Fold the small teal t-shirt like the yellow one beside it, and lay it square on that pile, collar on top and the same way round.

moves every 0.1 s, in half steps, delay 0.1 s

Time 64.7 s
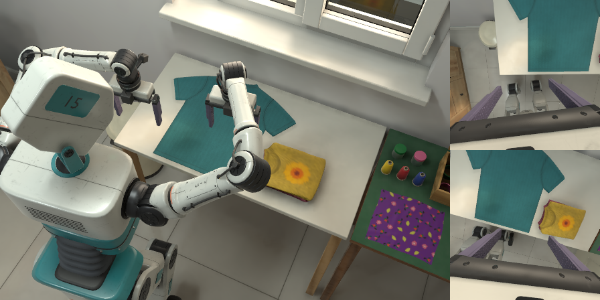C558 R506822471500600500596500470128e514755396 L430830488500600500596500470128e358781504

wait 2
R497500500501502504500
R490500501504508507500
R486500502506512513500
R480498505508516517500
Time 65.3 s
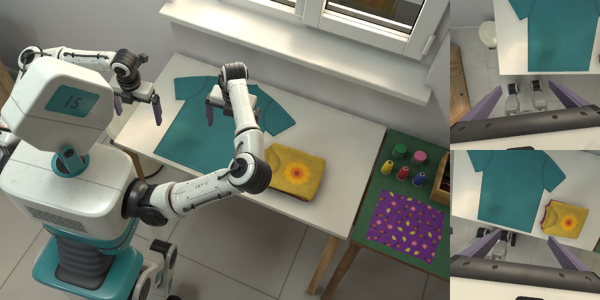C558 R504822471496600502594504467128e515756395 L430830488500600500596500470128e358781504

R474496507509522525500e510514478
R467492508511526530500e511518474
R461486511512530537500e516528470
R457478515512534543500e517536468
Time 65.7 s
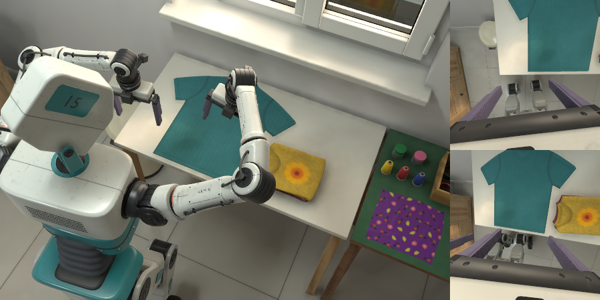C558 R498821472477597512584525452128e517760391 L429830488500600500596500470128e358781504

R455470522513538550500e519542467
R452458527511544560500e520548463
R459448532508548566500e520554466
R470440538503550570500e519558467
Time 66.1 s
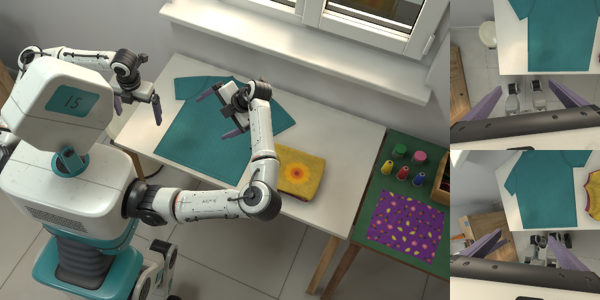C558 R488813477447579531548558434128e521768383 L430830488500600500596500470128e358781504

R482436543500550572500e516558470
R495436545496550576500e514560474
R507436547491548580500e512558481
R517436549487546584500e512562487
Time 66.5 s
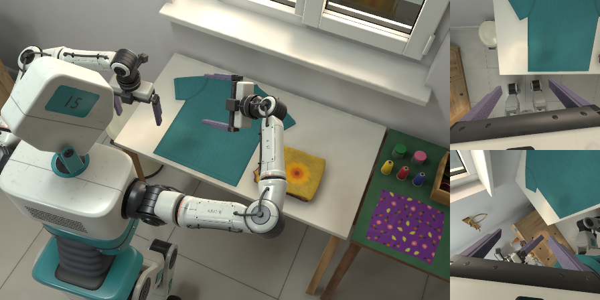C558 R485799487429544555484566426128e525781377 L429830488500600500596500470128e358781504

R525436552482542588500e512562495
R530440554478536595500e511560503
R537446556473528602500e513564515
R538454560471522606500e513562523
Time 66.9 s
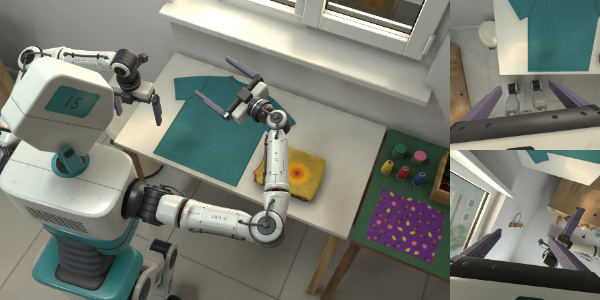C558 R491786498431504573430522432128e527794375 L429830488500600500596500470128e358781504

R536466567466516609500e511560530
R530480572461508610500e510558542
R523492579460500611500e508548551
R507508585454494611500e507536561
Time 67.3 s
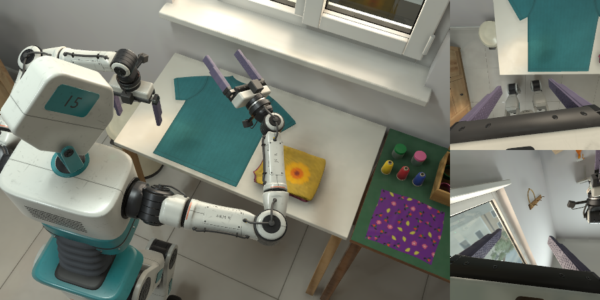C558 R498779513448475582438445444128e530807382 L430830488500600500596500470128e358781504

R486526590449490608500e505524565
R465540590442486603500
R444554590438484599500
R423566585435484593500
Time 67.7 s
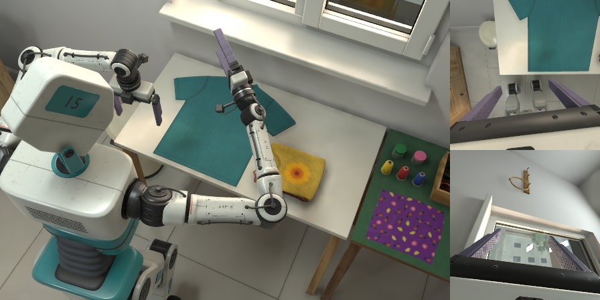C558 R493786533462474589508403475128e531813397 L430830488500600500596500470128e358781504

R405580574430486584500
R396590561425488575500
R398596545421496565500e487454573
R422600530421508552500e483446568
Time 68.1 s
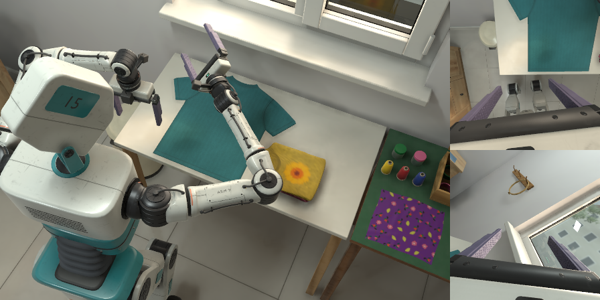C558 R472804548461501592564428527128e529811415 L430830488500600500596500470128e358781504

R462592518423520540500e481444557 Le500498500
R502578509428530527500e480444547
R530562497434536519500e481450539
R540550485440538516500e481460533
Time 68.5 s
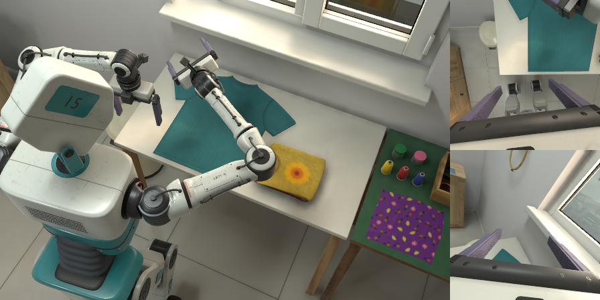C558 R466822551471541586585470543128e525800428 L429830488500600500596500470128e358781504

R541542474444538515500e483462526
R536534462445538514500
R530526452446536511500
R520518444450532510500
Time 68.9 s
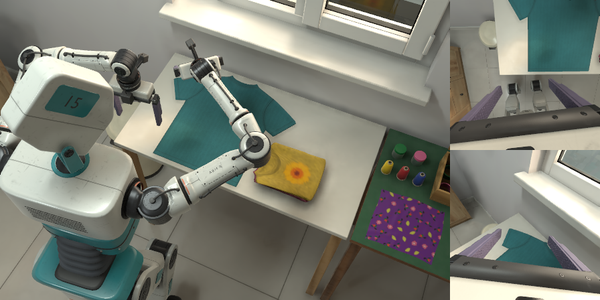C558 R474831545487572568597496523128e521792434 L430830488500600500596500470128e358781504

R513508437451528509500
R507500432454526506500
R502494431457524503500
R501490432460522503500
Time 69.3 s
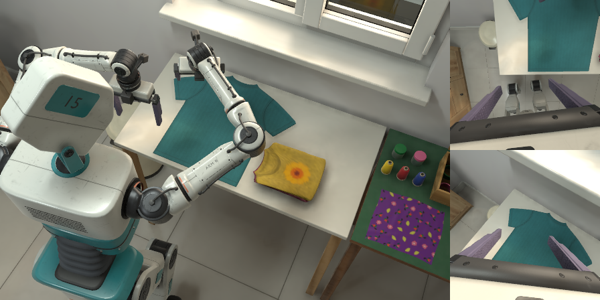C558 R477832531494591541600506501128e517786438 L430830488500600500596500470128e358781504

R502486436462520502500
R507484442463518501500
R512490454467518500500
R520500471475516499500
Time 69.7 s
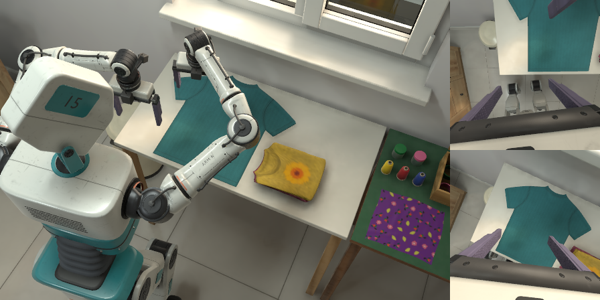C558 R478829517497599515599506484128e513781441 L429830488500600500596500470128e358781504

R526508490482514498500
R530516503487512498500
R526520509493508498500
R525518510496506498500
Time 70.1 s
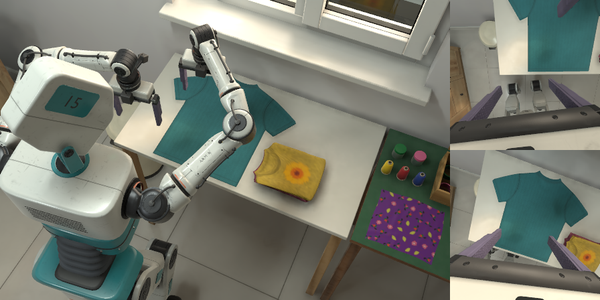C558 R484831516498600502596502474128e510780445 L429830488500600500596500470128e358781504

R521516508497504497500
R514512506497504497500
R510508505
hold
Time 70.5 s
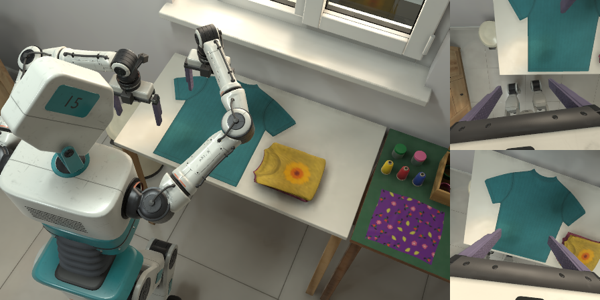C558 R487834517500600500596500471128e509782447 L430830488500600500596500470128e358781504

hold
hold
B500500499
B500500495
B500500488
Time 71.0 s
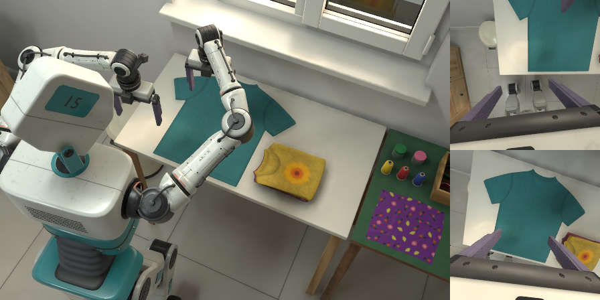C558 R488835517500600500596500470128e509782447 L430830488500600500596500470128e358781504

B501500479
R501500499 B501500471
B501500463
R501500499 L501500499 B502500456
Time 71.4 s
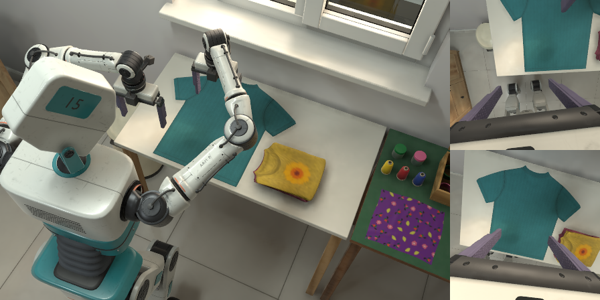C558 R494835512500600500594500465128e512782440 L435830486500600500594500465128e364781506

B502500450
B502500444
B502500438
R500500497 B502500433
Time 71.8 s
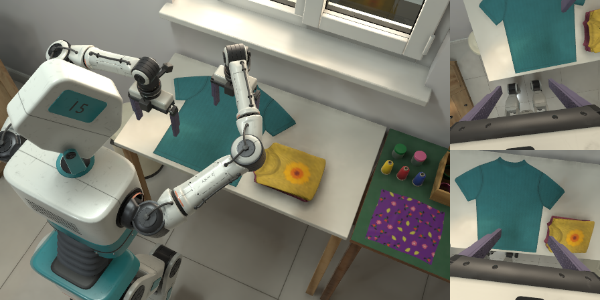C558 R510835496500600500587500451128e516782422 L447830480500600500587500451128e381781510

L501500499 B502500428
B503500424
B503500422
B503499420
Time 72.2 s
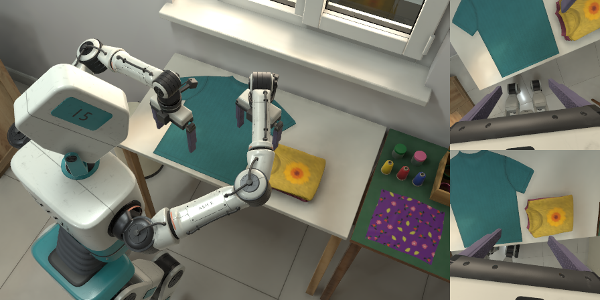C558 R528835469500600500575500434128e518782396 L463830467500600500575500434128e404781511

B503499418
B503500418
B503500418
B503500419
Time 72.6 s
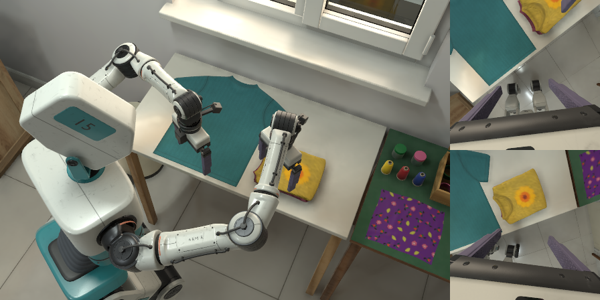C558 R540835434500600500556500417128e513782366 L477830448500600500556500417128e431781505

B502500420
B502500423
B503500427
B503500431
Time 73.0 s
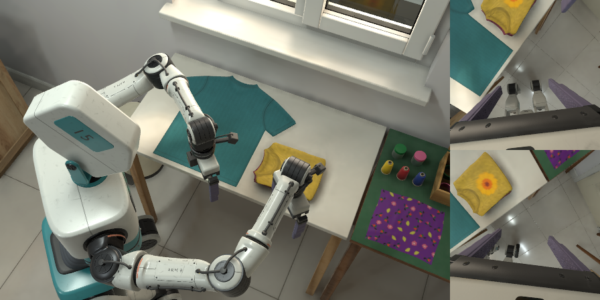C558 R544835399500600500534500406128e501782339 L486830428500600500534500406128e455781494

B502500435
B502499441
B502500447
R501500501 L501500501 B502500453
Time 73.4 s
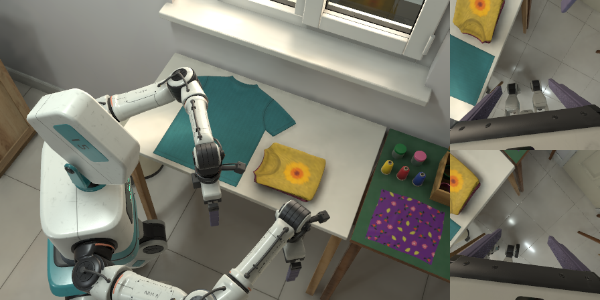C558 R540835370500600500515500401128e486782320 L489830410500600500515500401128e472781480

B501500460
B501500467
B501500475
R501500501 B501500483
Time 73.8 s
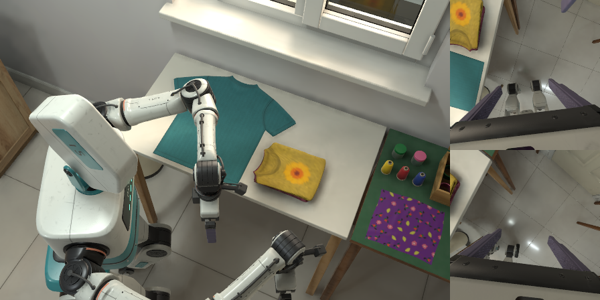C558 R535835352500600500503500400128e476782309 L490830398500600500503500400128e482781471

R501500504 L500500503 B500500491
R500500503 B504500498
B515500500
B530500500
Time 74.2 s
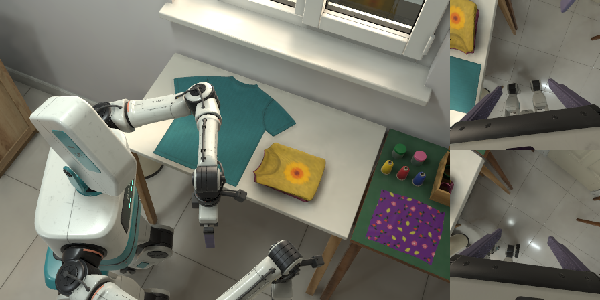C558 R534834348500600500499500400128e473782307 L490830395500600500499500400128e485781468

B544500500
B553500500
B556500500
B553500500
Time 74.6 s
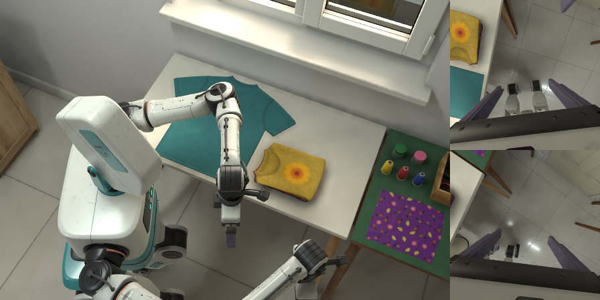C558 R552834348500600500499500400128e490782307 L507830395500600500499500400128e502781468

B545500500
B532500500
B517500500
B504500502
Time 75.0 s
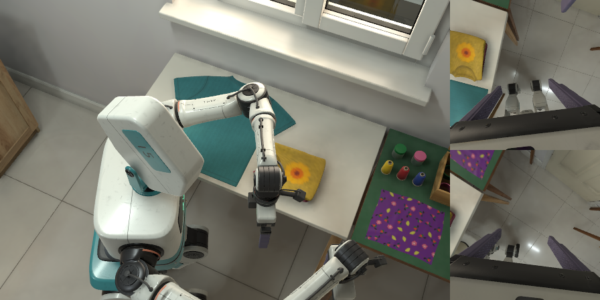C558 R572835348500600500499500400128e510782307 L528830395500600500499500400128e522781468

B499500508
B499500518
B501500527
B503500535
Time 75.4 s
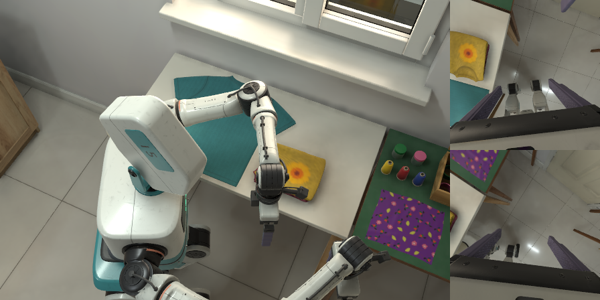C558 R574834351500600500502500400128e514782309 L528830397500600500502500400128e521781470

R501500501 B504500543
L501500501 B504500550
R500500503 B504500557
B504500563
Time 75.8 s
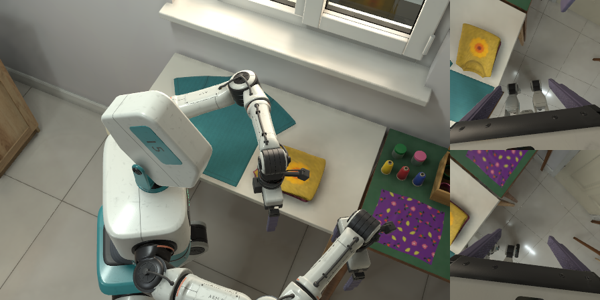C558 R582835369500600500515500401128e527782320 L530830409500600500515500401128e514781481

R500500503 L499500501 B504500569
B504500573
B505501577
L500500500 B505501579
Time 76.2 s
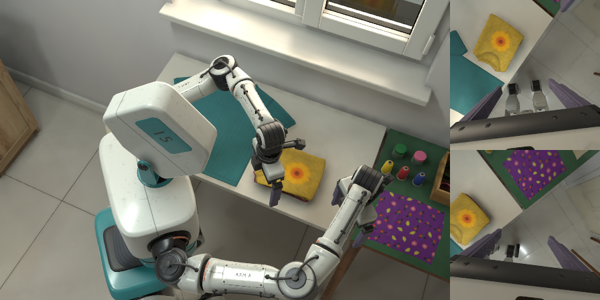C558 R588835401500600500535500406128e545782341 L529830429500600500535500406128e498781495

B505500581
B505500581
B505500581
B505501580
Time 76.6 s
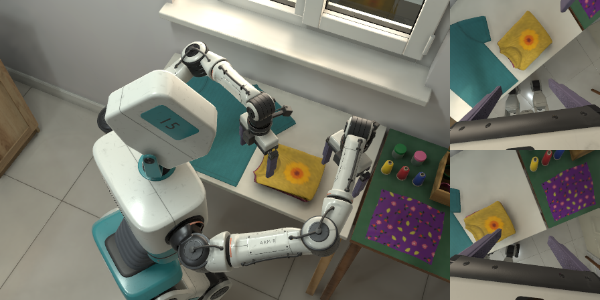C558 R587835438500600500556500417128e560782370 L523830451500600500556500417128e477781508

B505501578
B505500574
B504500570
B504500565
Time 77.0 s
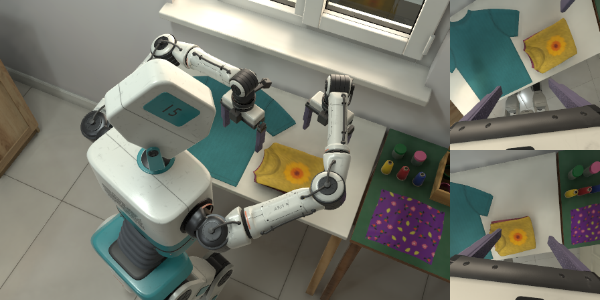C558 R577835473500600500574500433128e567782400 L512830471500600500574500433128e454781516

B504500560
B503500553
R501500499 B503500546
B502500538
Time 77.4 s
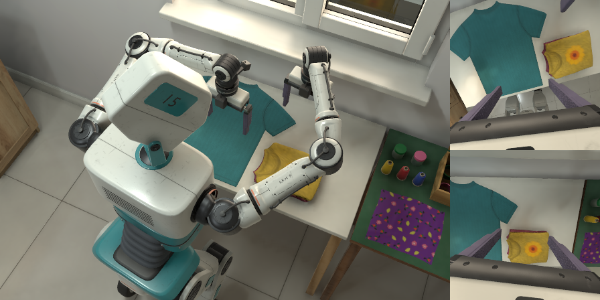C558 R564835498500600500585500448128e567782425 L500830484500600500585500448128e435781517

R501500499 L501500499 B502500530
B501500521
R501500499 B501500513
R503500497 L501500499
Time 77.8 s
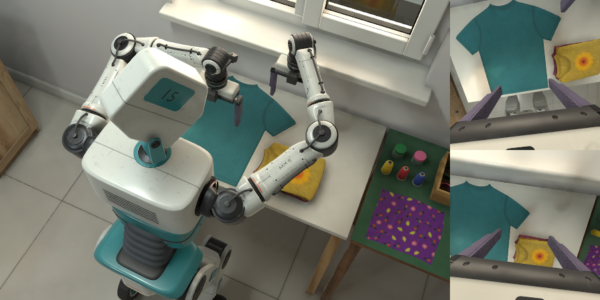C558 R555835510500600500590500456128e566782437 L493830490500600500590500456128e426781516

R501500499
hold
hold
hold
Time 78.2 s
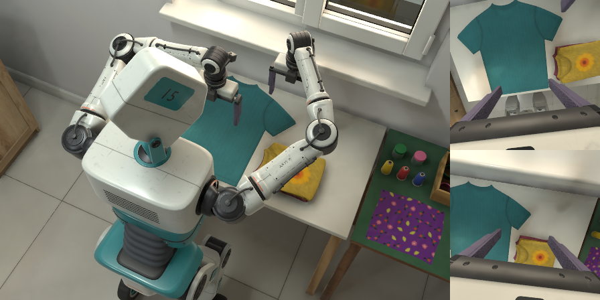C558 R555835510500600500590500457128e566782438 L493830490500600500590500457128e425781516

R500506503500500500496 L505508490500500500496e502490496
R501514504500500500490 L508516479500500500490e503482492
R501520507 L512524471e513490491
R500524508500500500481 L515530465500500500481e519502491
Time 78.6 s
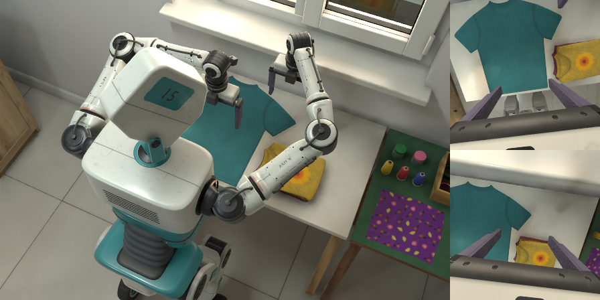C558 R555836511500600500590500457127e566783438 L494832487500600500590500457128e425779515

R501530510 L516536461
R501534510500500500490 L516538458500500500471
R499538511 L518544457
R499540511500500500490 L519548456499500499490
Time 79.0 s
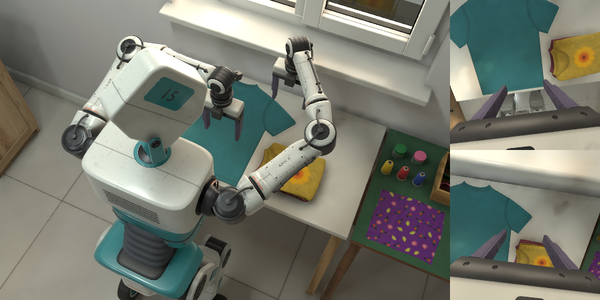C558 R555843513500600500590500457099e566786440 L498840479500600500590500457099e431780513

R499544511 L518550457
R499546511501500499488 L518552460500500500488
R500548508 L515554463
R501550507500500500490 L513554467500500500490
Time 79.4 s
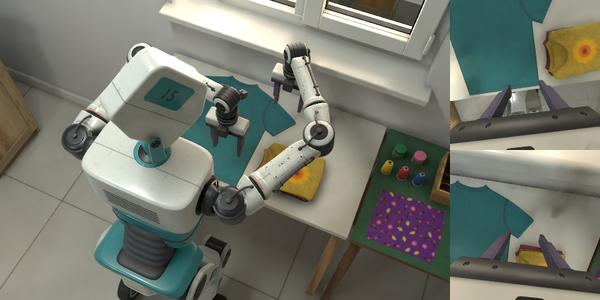C558 R555853516500600500590500457077e565790442 L502852469500600500590500457077e438785510

R501552507e498516507 L513554470
R500550508500500500490 L513554475499498499490
R500548506 L508552479
R500548503501498501491 L507550483500500500491
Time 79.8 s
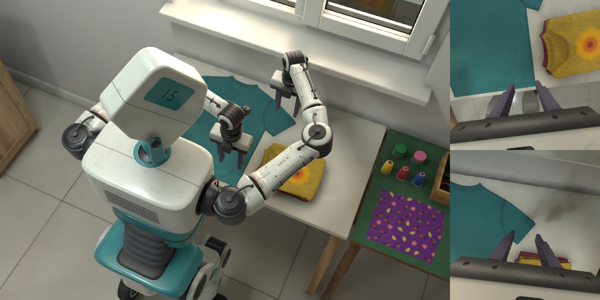C558 R555864517500600499590499457057e565795443 L505864463500600500591500458057e443791508

R500546503 L505548488
R500544503500500500494 L505544490501500499494
R500540503 L503540495e504510496
R499534501501500499496e499512499 L502536496499500499496e504514499
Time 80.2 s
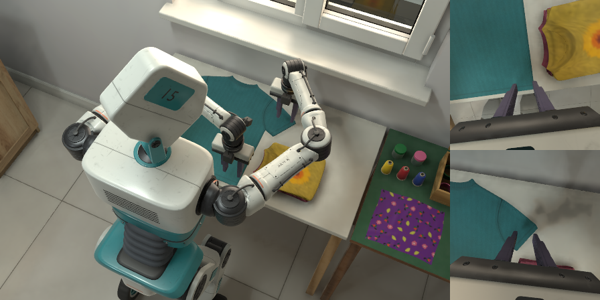C558 R555874518500600499591500458042e565800444 L506874461500600501591500458042e446796506

R500526500 L500526497e503516500
R500520500500500500500 L500520500e500508500
R500514500 L500512500e501502499
Le499502501
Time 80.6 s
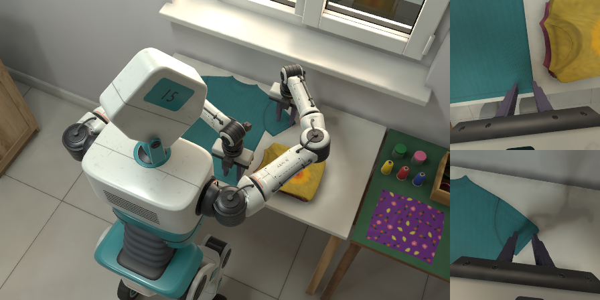C558 R555880518500600500591500458038e565803444 L506880460500600500591500458038e447799506

hold
hold
R500502500 L500502500
R501506499 L500506500
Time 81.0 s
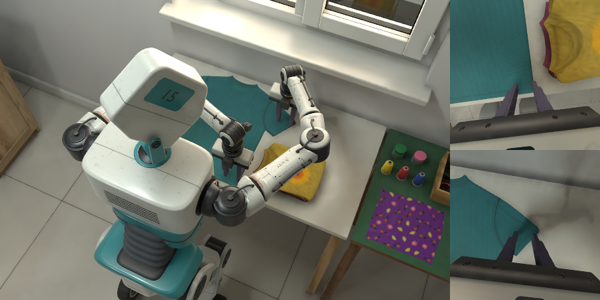C558 R555880518500600500591500458038e565803444 L506880460500600500591500458038e447799506

R501510499 L500510500
R503510500 L500512500
R500510500 L499512499
R500510500 L499510499
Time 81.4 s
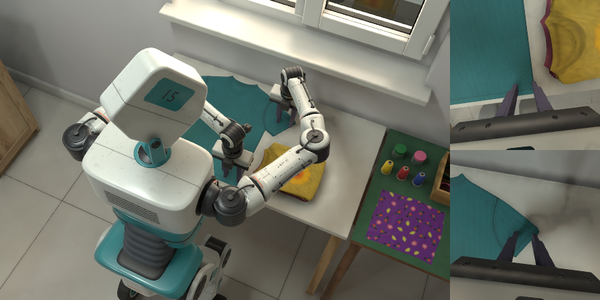C558 R555882518500600500591500458038e565804444 L506882460500600500591500458038e447800506

R500510500 L499508501
R500508500 L499506501
L500506500
hold
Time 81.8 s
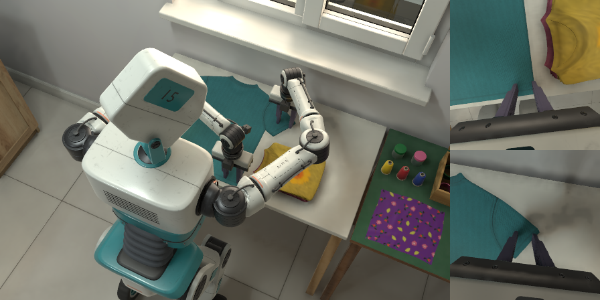C558 R555883518500600500591500458038e565804444 L506883460500600500591500458038e447801506

hold
R500506500500500500494 L499506501500500500494
L499504501
R500504500
hold
L500504500
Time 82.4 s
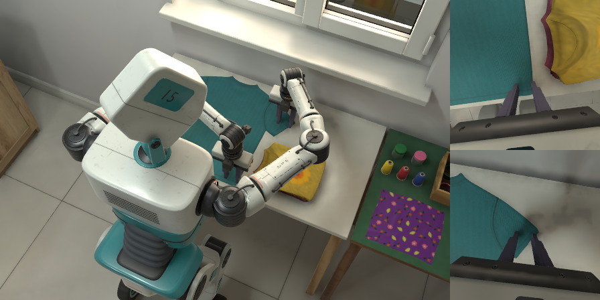C558 R555883518500600500591500458032e565804444 L505883460500600500591500458032e447801505

hold
R500504500500500500495 L500504500500500500495
R499504501 L499504501
R496504501500500500495 L497504503500500500495
R494504503 L494504503
